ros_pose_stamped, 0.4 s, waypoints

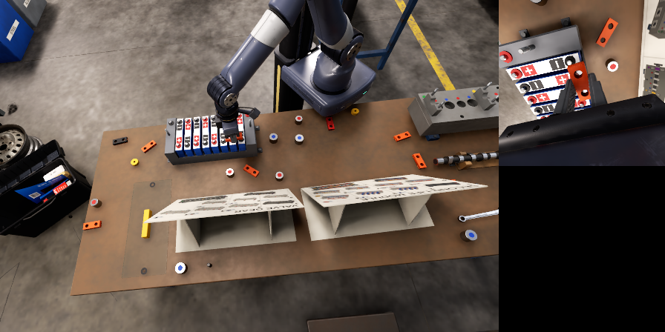R 66 -480 1004, 0 0 -100, 89 -45 0, 23. Base. Camera 527 -678 1756, -39 21 -90, 58 81 -7
pose: {position: {x: 0.0661, y: -0.4797, z: 1.0041}, orientation: {x: -0.851, y: -0.525, z: -0.002, w: 0.001}}
gripper: {position: 0.0231}
base: {forward: 0.0000, left: 0.0000, turn_left: 0.000}

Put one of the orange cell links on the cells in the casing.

pose: {position: {x: 0.0049, y: -0.5563, z: 1.0009}, orientation: {x: -0.864, y: -0.503, z: 0.000, w: -0.002}}
gripper: {position: 0.0000}
base: {forward: -0.0001, left: 0.0001, turn_left: 0.000}
